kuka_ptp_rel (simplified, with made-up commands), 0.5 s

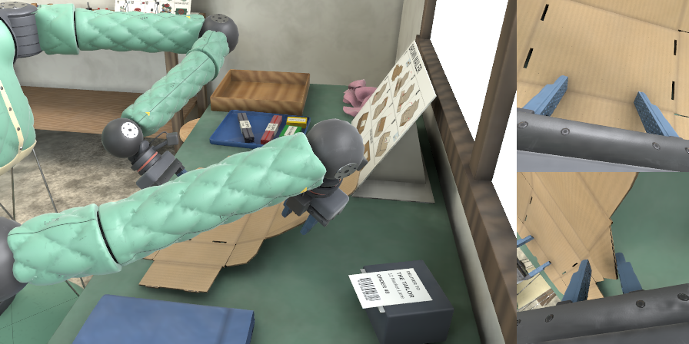R joints 76 29 -62 67 97 -105 -23, 934 -158 126, -29 34 -89, 83 -38 -42, 36. L joints 87 29 -105 129 32 -90 105, 660 -10 18, 71 -1 -71, -1 -100 0, 96. Torso joints 546. Base. Camera 1055 -878 650, -22 83 -51, 97 25 -1

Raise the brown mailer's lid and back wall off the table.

R: PTP_REL {A1 -0.11, A2 2.82, A3 -4.09, A4 6.12, A5 2.31, A6 3.17, A7 -16.28}
R: GRIP(0.2)
L: PTP_REL {A1 -0.01, A2 0.09, A3 0.02, A4 -0.06, A5 0.03, A6 0.15, A7 -0.07}
L: GRIP(97.0)
SET_base({forward 0.1, left 0.0, turn_left 0.05})
